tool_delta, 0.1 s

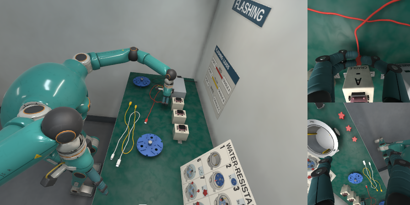R -155 491 207, -1 100 0, -89 0 46, 126, tips 0 -75 146, 12 74 147, -12 74 147. L 154 737 852, -2 100 0, 16 0 99, 6, tips 0 12 129, 12 -10 129, -12 -12 131. Base. Camera 769, 7 65 75, 99 -10 0

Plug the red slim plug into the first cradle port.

R500500500i500500500 L499500501500499500494t500489493i500507496m500511494 B500500500
